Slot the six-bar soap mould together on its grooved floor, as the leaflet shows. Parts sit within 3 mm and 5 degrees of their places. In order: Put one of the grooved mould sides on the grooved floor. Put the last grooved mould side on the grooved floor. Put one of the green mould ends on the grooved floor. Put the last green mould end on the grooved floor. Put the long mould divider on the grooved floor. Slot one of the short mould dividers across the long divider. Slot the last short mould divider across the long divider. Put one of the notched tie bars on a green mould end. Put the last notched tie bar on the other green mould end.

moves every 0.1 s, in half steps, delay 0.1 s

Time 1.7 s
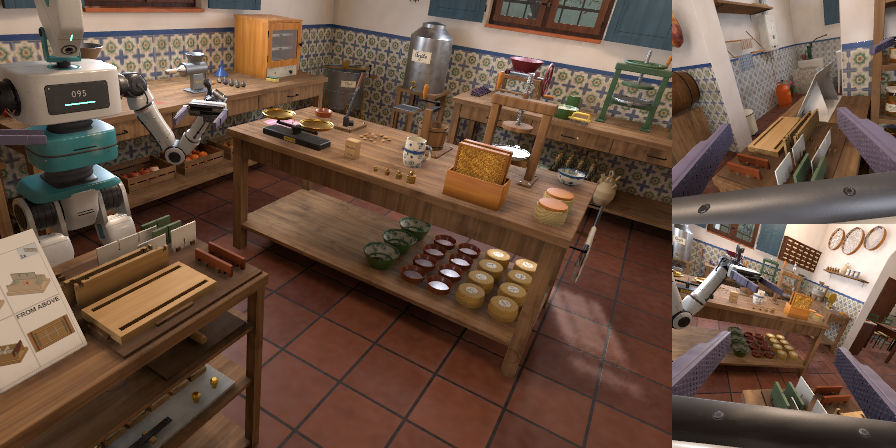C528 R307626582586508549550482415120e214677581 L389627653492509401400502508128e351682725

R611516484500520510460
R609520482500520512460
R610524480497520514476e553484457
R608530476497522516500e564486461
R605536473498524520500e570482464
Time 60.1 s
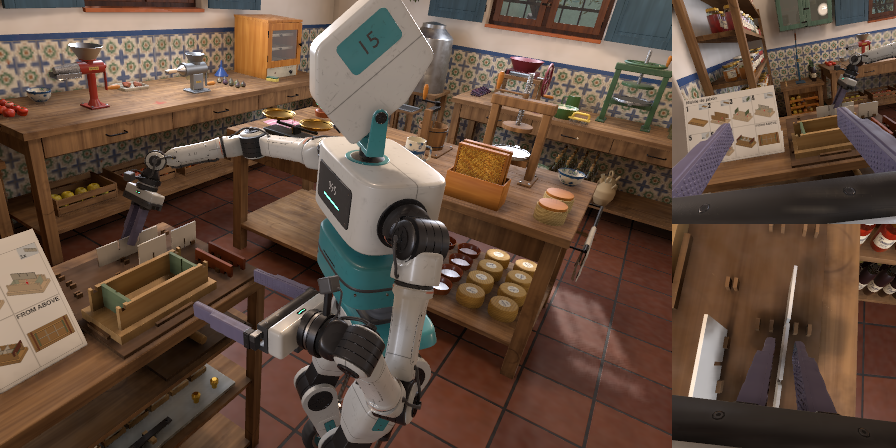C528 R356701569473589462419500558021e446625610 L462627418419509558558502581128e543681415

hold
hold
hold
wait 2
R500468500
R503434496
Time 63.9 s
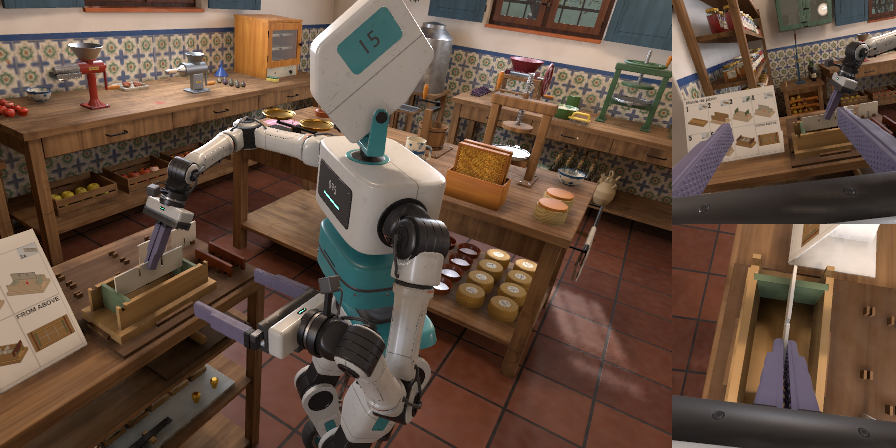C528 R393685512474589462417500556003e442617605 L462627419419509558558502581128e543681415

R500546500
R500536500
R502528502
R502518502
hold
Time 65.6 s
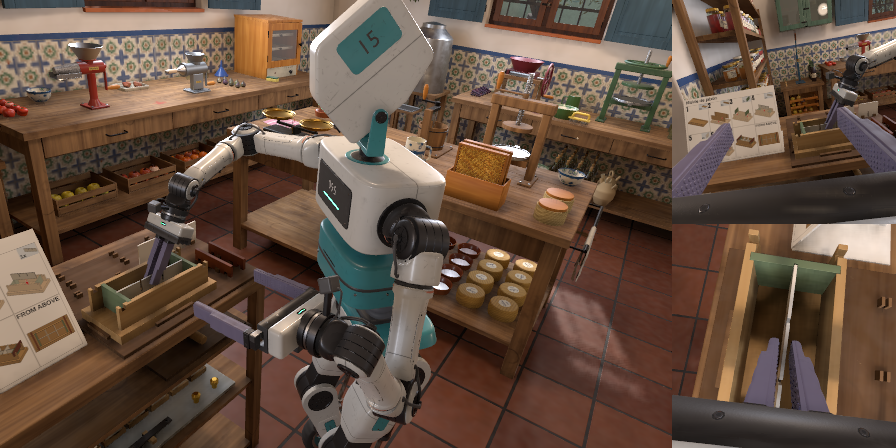C528 R393694512475589462417500556014e442620605 L462627418419509558558502581128e543681415

R493414515e507462518
R487422534
R476444561
R469472580
R465496589
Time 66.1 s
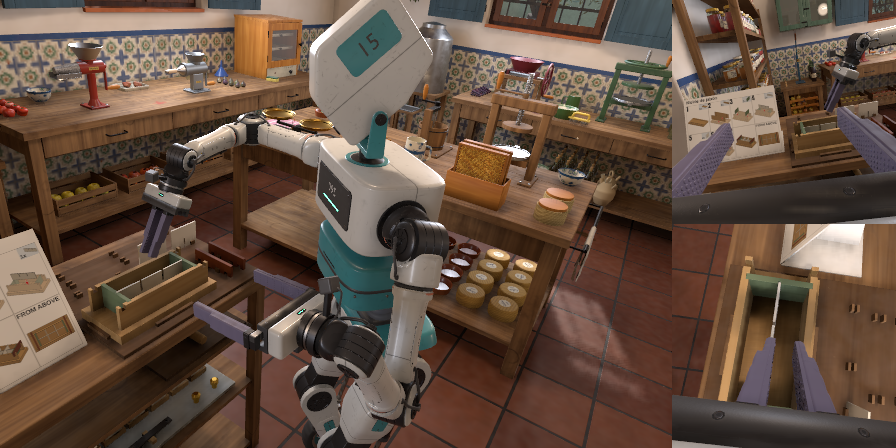C528 R389674522474589462417500556022e447613613 L462627418419509558558502581128e543682414

R463510591
R463518589
R465522589502500498500
R468526585
R469528576e515500515
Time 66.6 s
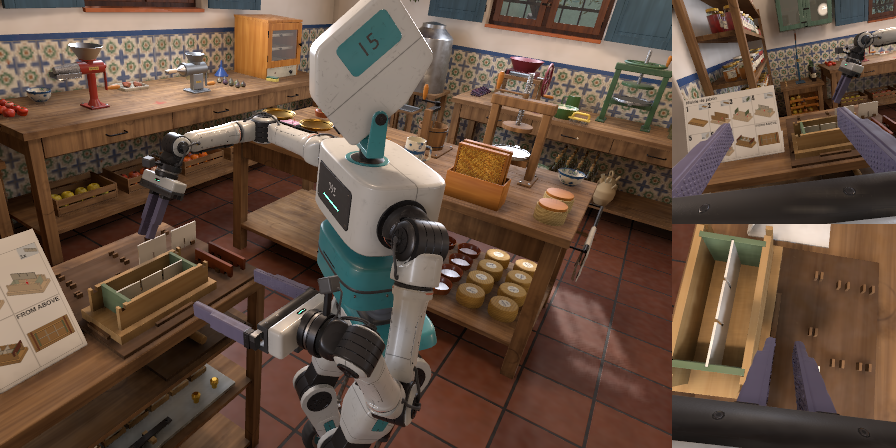C528 R379678546475589462417500556022e454616621 L462627418419509558558502581128e543682414

R474524560
R481518547
R491512527
hold
hold
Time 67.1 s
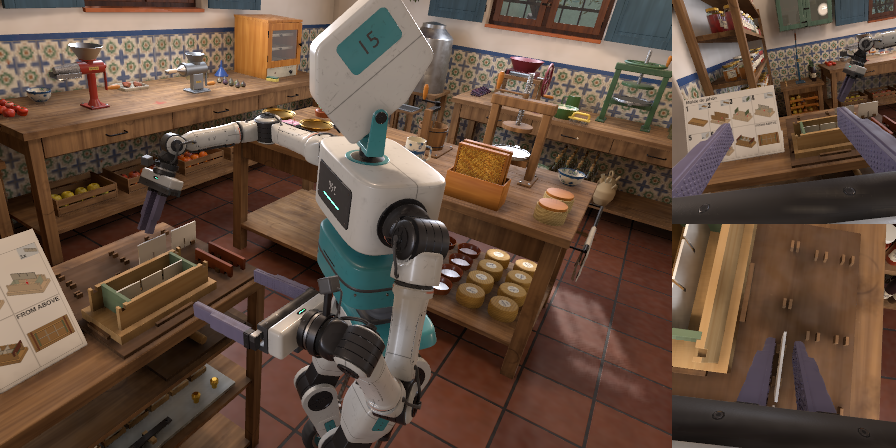C528 R374683559475589462417500556022e456616622 L462627419419509558558502581128e543681415

hold
hold
R500532500
R500560498
R500564498
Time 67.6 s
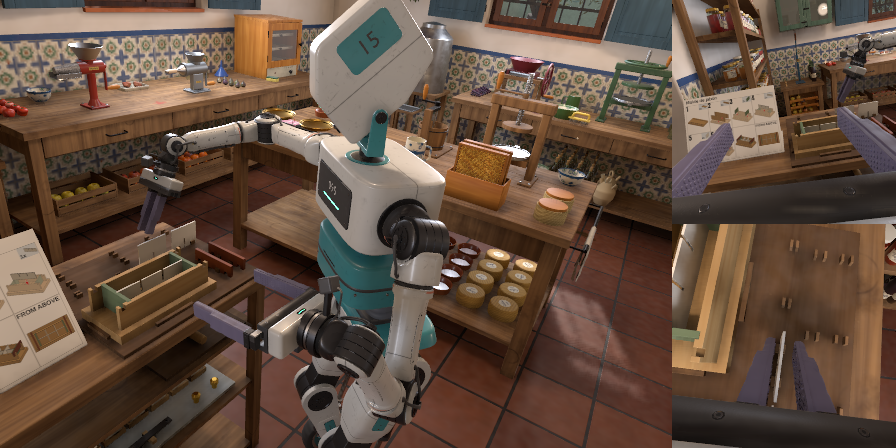C528 R375687559475590463417500556022e455618622 L462627418419509558558502581128e543681415

R500548500
R500526500
hold
R500500500
R500500502500500500478
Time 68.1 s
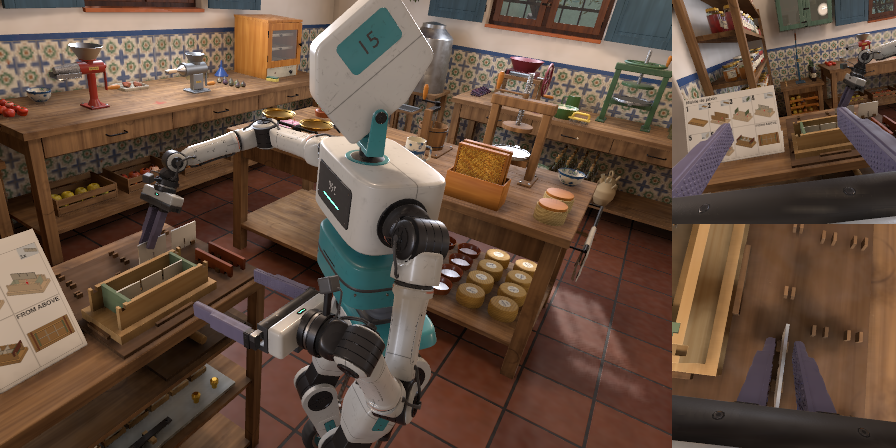C528 R374696558475589463417500556022e454620621 L462627418419509558558502581128e543681415

hold
hold
hold
hold
hold
R500462498
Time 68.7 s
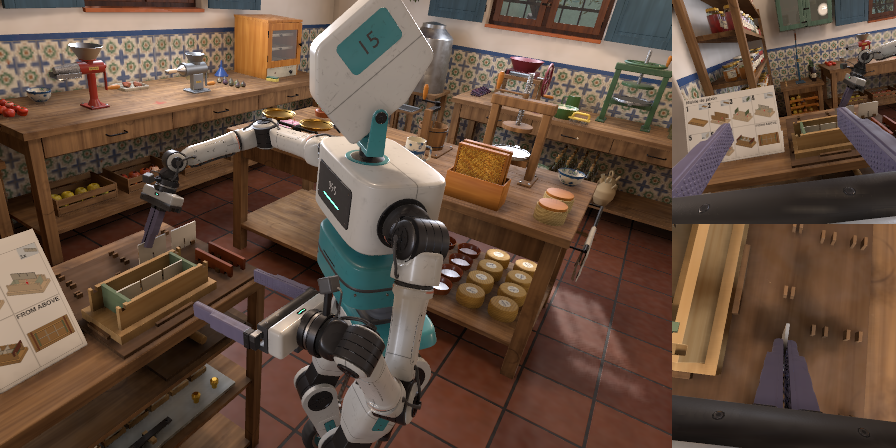C528 R374696558475589463417500556003e455620621 L462627418419509558558502581128e543681415

R500426498500504500500
R499416496500518500500
R500426490500530500500
R499434484500536500500
R500442478500538500500
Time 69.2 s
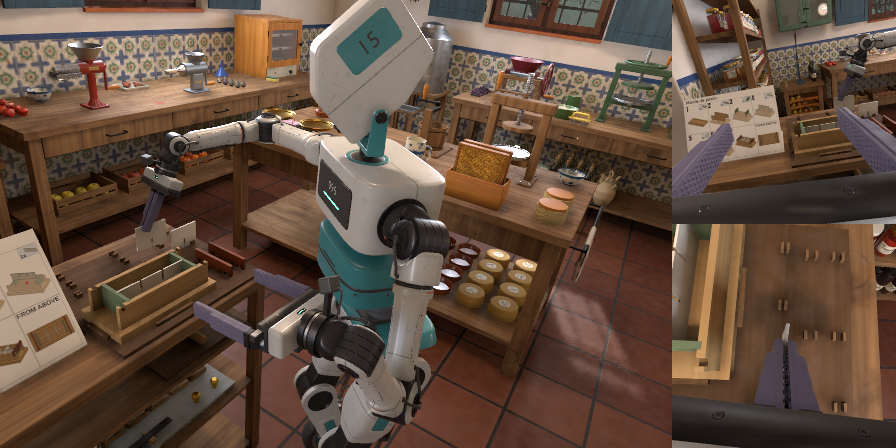C528 R374678557469589467427500568003e456615623 L462627418419509558558502581128e543681415

R503450472500538500500
R504454468500538500500e483480483
R505458462500538500500e476478475
R508462459500538500500e473480470
R509466455500538498500
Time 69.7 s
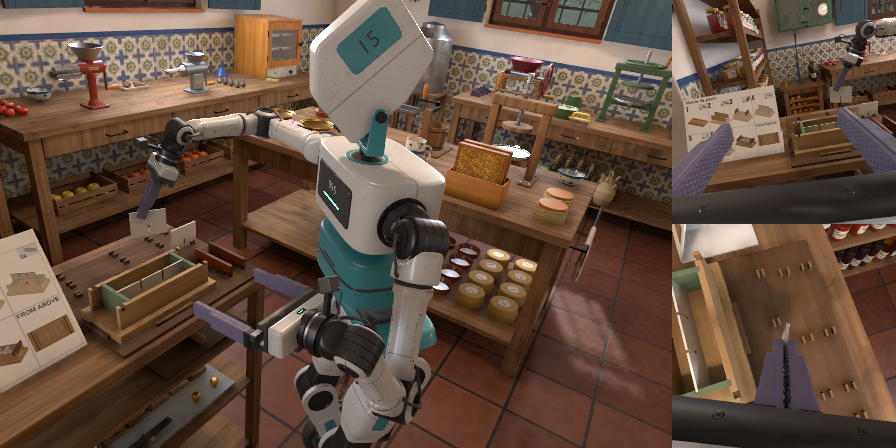C528 R375665548459589480456499590003e451610618 L462627418419509558558502581128e543682415

R507470452500538500500
R509476451500538500500
R510480449500538500500
R510484447500538500500
R512490445500538500500
